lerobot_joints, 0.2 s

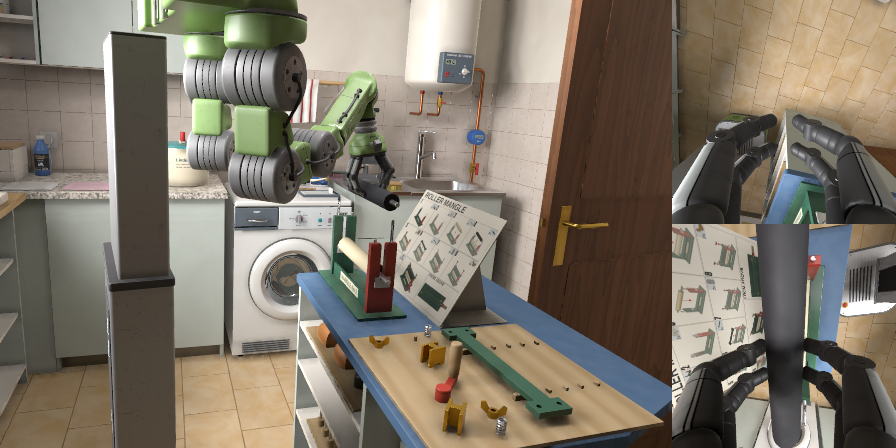R joints -41 4 83 37 103 157 -24, 471 96 299, 17 -3 -98, -98 13 -18, 36, tips 19 -25 145, 18 27 145, -18 27 145, -18 -25 145. L joints 58 -1 73 40 122 146 -110, 326 597 196, 0 0 -100, 99 11 0, 16, tips 18 16 147, 18 -16 147, -18 -16 147, -18 16 147. Torso joints 788. Base. Camera -204 -1096 524, 42 88 -23, 90 -42 6
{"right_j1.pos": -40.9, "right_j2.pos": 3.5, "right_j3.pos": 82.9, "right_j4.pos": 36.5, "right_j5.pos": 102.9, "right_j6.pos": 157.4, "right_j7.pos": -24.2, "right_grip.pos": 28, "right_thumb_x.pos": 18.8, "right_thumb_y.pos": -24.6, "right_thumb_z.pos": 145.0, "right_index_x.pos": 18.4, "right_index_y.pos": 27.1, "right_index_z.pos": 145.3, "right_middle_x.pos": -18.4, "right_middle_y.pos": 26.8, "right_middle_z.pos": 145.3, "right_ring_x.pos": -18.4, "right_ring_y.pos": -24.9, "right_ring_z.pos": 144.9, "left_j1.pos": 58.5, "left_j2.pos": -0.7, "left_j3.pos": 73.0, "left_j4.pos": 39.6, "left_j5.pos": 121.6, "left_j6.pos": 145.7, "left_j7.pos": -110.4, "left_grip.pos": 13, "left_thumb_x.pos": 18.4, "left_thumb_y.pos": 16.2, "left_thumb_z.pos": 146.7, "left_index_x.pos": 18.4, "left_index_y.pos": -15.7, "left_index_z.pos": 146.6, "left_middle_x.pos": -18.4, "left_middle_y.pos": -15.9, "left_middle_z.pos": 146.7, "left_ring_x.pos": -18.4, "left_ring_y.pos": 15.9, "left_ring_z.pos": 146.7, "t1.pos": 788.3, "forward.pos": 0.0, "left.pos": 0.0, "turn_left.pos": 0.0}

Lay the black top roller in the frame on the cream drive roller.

{"right_j1.pos": -43.3, "right_j2.pos": 3.7, "right_j3.pos": 81.1, "right_j4.pos": 35.6, "right_j5.pos": 109.3, "right_j6.pos": 150.2, "right_j7.pos": -15.1, "right_grip.pos": 16, "right_thumb_x.pos": 18.6, "right_thumb_y.pos": 14.7, "right_thumb_z.pos": 123.1, "right_index_x.pos": 18.4, "right_index_y.pos": -27.3, "right_index_z.pos": 108.8, "right_middle_x.pos": -18.4, "right_middle_y.pos": -27.5, "right_middle_z.pos": 108.8, "right_ring_x.pos": -18.4, "right_ring_y.pos": 27.4, "right_ring_z.pos": 109.9, "left_j1.pos": 58.4, "left_j2.pos": -0.9, "left_j3.pos": 73.5, "left_j4.pos": 39.5, "left_j5.pos": 121.3, "left_j6.pos": 146.1, "left_j7.pos": -110.7, "left_grip.pos": 13, "left_thumb_x.pos": 18.4, "left_thumb_y.pos": 16.1, "left_thumb_z.pos": 146.7, "left_index_x.pos": 18.4, "left_index_y.pos": -15.5, "left_index_z.pos": 146.8, "left_middle_x.pos": -18.4, "left_middle_y.pos": -15.5, "left_middle_z.pos": 146.8, "left_ring_x.pos": -18.4, "left_ring_y.pos": 15.6, "left_ring_z.pos": 146.8, "t1.pos": 786.8, "forward.pos": 0.0, "left.pos": 0.0, "turn_left.pos": 0.0}
